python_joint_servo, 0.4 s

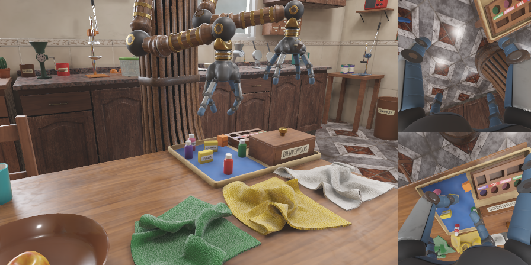R joints 94 17 -101 106 17 -101 1, 524 -307 158, 0 0 -100, 99 17 0, 45, tips 0 -33 179, 146 0 158, 0 32 179, -146 0 158. L joints -77 43 92 104 -44 -98 66, 581 93 243, 0 0 -100, 0 -100 0, 195, tips 0 110 179, 110 0 179, 0 -110 179, -110 0 179. Torso joints 608. Base. Camera 1151 -1104 389, -65 70 -30, 73 68 0
right.servo_j([1.640, 0.304, -1.755, 1.844, 0.304, -1.771, 0.018])
right.gripper.move(0.045)
right.move_thumb(0.000, -0.033, 0.179)
right.move_index(0.146, 0.000, 0.158)
right.move_middle(0.000, 0.032, 0.179)
right.move_ring(-0.146, 0.000, 0.158)
left.servo_j([-1.346, 0.750, 1.609, 1.807, -0.759, -1.716, 1.157])
left.gripper.move(0.195)
left.move_thumb(0.000, 0.110, 0.179)
left.move_index(0.110, 0.000, 0.179)
left.move_middle(0.000, -0.110, 0.179)
left.move_ring(-0.110, 0.000, 0.179)
torso.move(0.608)
base.move(0.000, 0.000, 0.000)

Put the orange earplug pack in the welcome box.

right.servo_j([1.619, 0.353, -1.807, 1.825, 0.344, -1.725, 0.274])
right.gripper.move(0.046)
right.move_thumb(0.000, -0.032, 0.179)
right.move_index(0.146, 0.000, 0.157)
right.move_middle(0.000, 0.033, 0.179)
right.move_ring(-0.146, 0.000, 0.157)
